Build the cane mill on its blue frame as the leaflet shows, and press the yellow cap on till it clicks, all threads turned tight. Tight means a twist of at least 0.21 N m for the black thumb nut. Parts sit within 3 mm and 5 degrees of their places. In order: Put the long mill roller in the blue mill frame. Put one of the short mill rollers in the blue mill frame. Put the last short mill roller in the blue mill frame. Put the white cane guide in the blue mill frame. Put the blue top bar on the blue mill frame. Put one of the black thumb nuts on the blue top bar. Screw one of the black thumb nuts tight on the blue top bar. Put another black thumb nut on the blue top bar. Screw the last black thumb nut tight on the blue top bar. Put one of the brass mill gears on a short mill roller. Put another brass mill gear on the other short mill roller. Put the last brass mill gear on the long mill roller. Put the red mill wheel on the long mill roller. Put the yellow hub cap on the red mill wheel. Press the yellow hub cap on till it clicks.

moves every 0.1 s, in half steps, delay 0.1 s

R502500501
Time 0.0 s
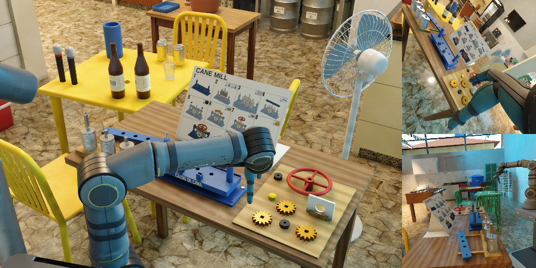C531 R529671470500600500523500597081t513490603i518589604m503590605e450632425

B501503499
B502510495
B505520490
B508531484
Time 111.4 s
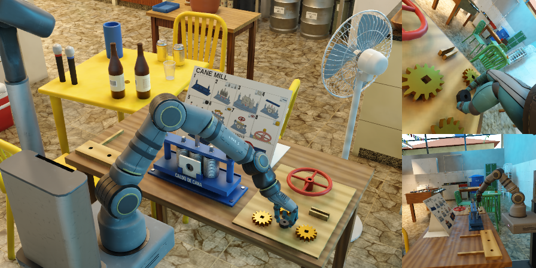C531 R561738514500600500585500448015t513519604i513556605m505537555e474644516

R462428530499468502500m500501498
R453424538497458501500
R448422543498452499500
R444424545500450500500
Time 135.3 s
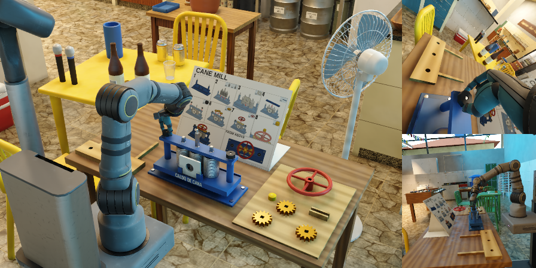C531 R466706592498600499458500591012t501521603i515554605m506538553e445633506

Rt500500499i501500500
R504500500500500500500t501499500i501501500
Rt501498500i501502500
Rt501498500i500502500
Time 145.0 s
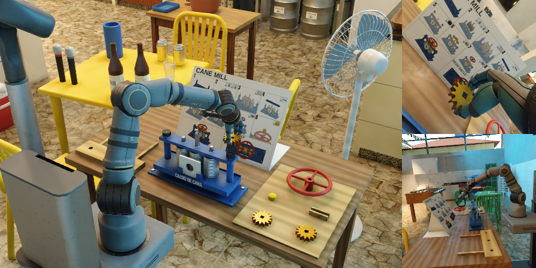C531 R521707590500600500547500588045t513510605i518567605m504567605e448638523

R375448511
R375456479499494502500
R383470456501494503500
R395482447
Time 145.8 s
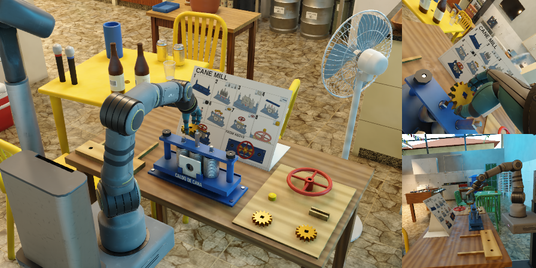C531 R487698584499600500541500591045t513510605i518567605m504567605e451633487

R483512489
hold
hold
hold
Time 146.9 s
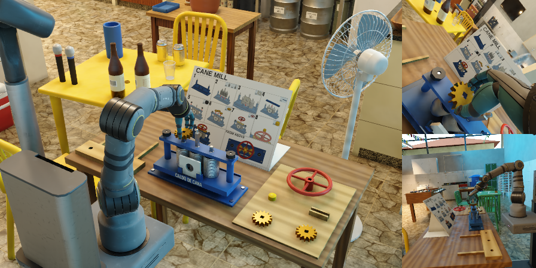C531 R484700582499600500541501591044t513510605i518567605m504567605e451633486

hold
R500500500
R500502500
R500506500
R501510498
R503512499
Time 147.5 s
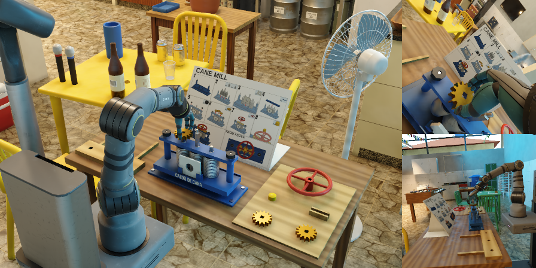C531 R483701582499600500541500591044t513510605i518567605m504567605e451633486

R503514499
R502514501
R500514500
R500514500
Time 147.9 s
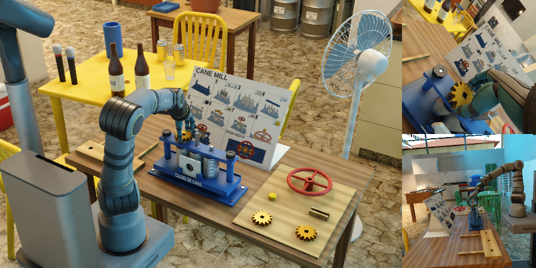C531 R484704582499600500541501591044t513510605i518567605m504567605e451633487

R502514501
R502514501
R502514501
hold
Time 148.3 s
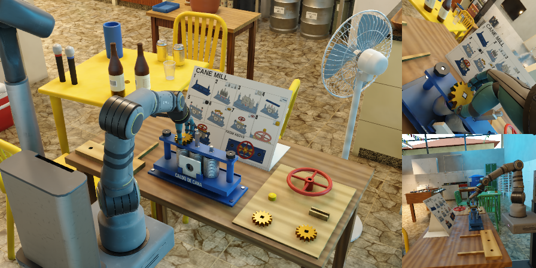C531 R484706582500600500541501591044t513510605i518567605m504567605e451633488

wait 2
Rt501521496
R500502500499498502500t501516498i500492500m500496499
Rt500500501i500505502m500508501
Rt500485500i500514501m500517500
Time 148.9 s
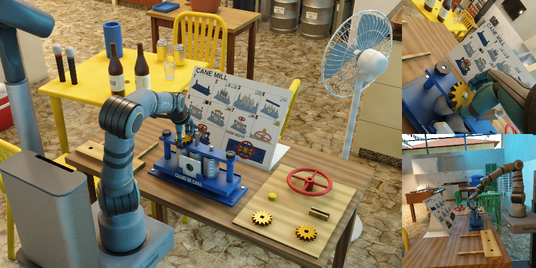C531 R483707582499600500541501591045t513510605i518568605m504567605e451633488

R502502501t500484500i500517500m500518500
Rt500482497i500515498m500515499
R502496501t500491498i500509498
R502490501500502500500t500496499m500503500
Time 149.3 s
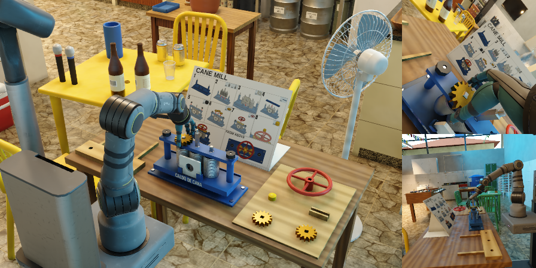C531 R483707582499600499540501591080t513493604i518585605m504586605e451633488

R502474501i500501500
R504456497
R513440489500508500500t500501500
R526432476500518500500
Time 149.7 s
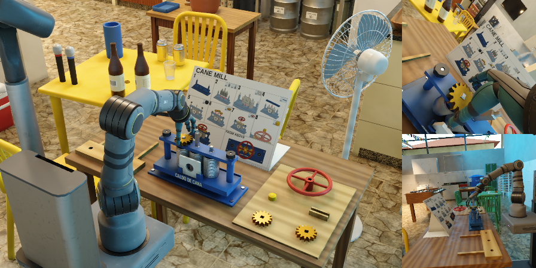C531 R484703582499600499541501591081t513491604i518588605m504588605e451633486

R542434459500532500500
R555438447500542500500
R564442439500546500500
R568444436500548500500
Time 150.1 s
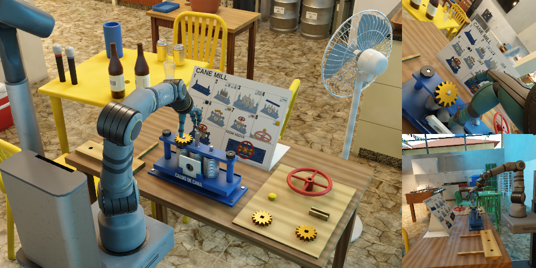C531 R490693576499600500556501583081t513491604i518587605m504588605e449634480

R568446434498550499500
R568446434498550499500e486504479
R568452434498550499500
R568458434498550499500
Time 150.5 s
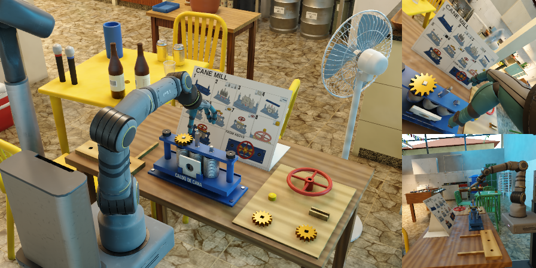C531 R500684565499600500576501565081t513491604i518587605m504588605e447635476

R568474434498550499500
R568488434498550499500
R568510434498550499500
R568528434501550498500
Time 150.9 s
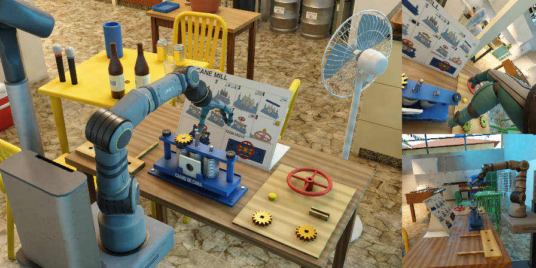C531 R511680554499600500591501542081t513491604i518587605m504588605e444635476

R568550434501550498500
R568568434500550500500
R568586436498548499500
R565600437498548499500
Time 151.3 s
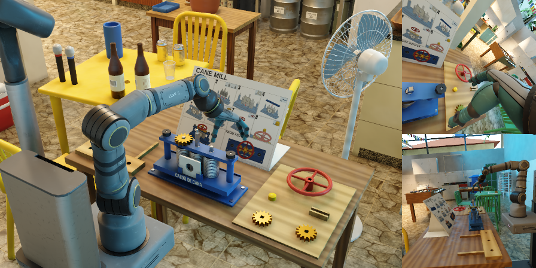C531 R521687544499600501599501516081t513491604i518587605m504588605e443634480

R564610439498548499500
R562614438498546499500
R562616438500546500500
R562614438501546498500
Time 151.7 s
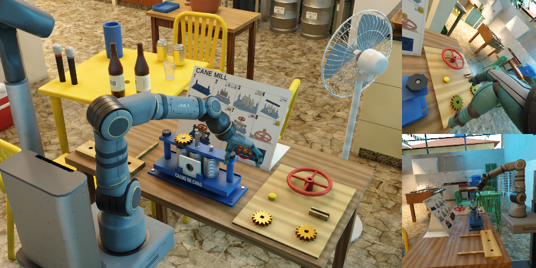C531 R531704534499600500600501490081t513491604i518587605m504588605e446632492

R561612440501546498500
R559608443499542497500
R550600452498536499500e553530609
R540588462498528499500
